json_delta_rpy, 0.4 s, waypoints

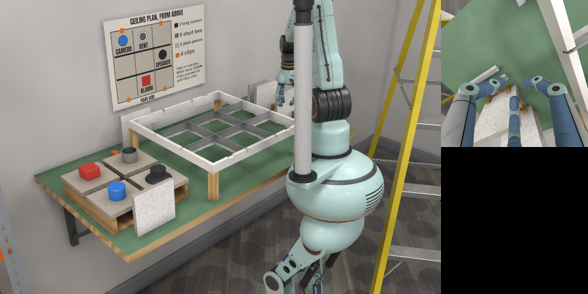R 328 -212 142, 0 2 -100, 89 46 1, 36, tips 0 -26 146, 22 13 147, -22 12 147. Base. Camera -790 1264 891, 63 -62 -47, -70 -72 0

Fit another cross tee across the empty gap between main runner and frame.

{"arm": {"position": {"x": -19.7, "y": -113.9, "z": -81.2}, "rotation": {"roll": -0.8, "pitch": 0.0, "yaw": -27.5}, "thumb": {"thumb_x": 0.0, "thumb_y": 0.1, "thumb_z": 0.0}, "index": {"index_x": -0.6, "index_y": 0.4, "index_z": 0.3}, "middle": {"middle_x": -0.1, "middle_y": 0.0, "middle_z": -0.1}}, "base": {"forward": 0.0, "left": -0.1, "turn_left": 0.0}}
